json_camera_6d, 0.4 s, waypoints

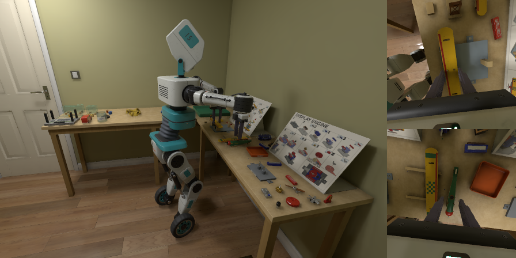R 308 46 1226, -2 93 36, 22 36 -91, 48. L 198 -60 1516, -2 93 36, 98 -7 21, 41. Base. Camera 563, 2 -93 -36
{"right": {"position": [0.308, 0.046, 1.226], "rotation": [0.975, -0.067, 0.212, 0.222, 0.358, -0.907], "gripper": 0.048}, "left": {"position": [0.198, -0.060, 1.516], "rotation": [-0.220, -0.356, 0.908, 0.975, -0.065, 0.211], "gripper": 0.041}, "base": [0.000, 0.000, 0.000]}

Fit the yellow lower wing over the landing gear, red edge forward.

{"right": {"position": [0.308, 0.046, 1.226], "rotation": [0.975, -0.067, 0.212, 0.222, 0.358, -0.907], "gripper": 0.048}, "left": {"position": [0.198, -0.052, 1.518], "rotation": [-0.220, -0.355, 0.909, 0.975, -0.066, 0.211], "gripper": 0.033}, "base": [0.000, 0.000, 0.000]}
